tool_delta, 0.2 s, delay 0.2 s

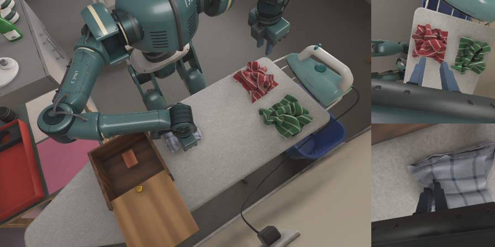R -48 680 266, -4 100 7, -48 -8 87, 8. L 223 483 503, 21 97 13, 52 0 -86, 30. Base. Camera 813, -5 90 44, 100 6 0

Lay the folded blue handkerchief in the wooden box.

R501508506498500500499 L500501500500500500500
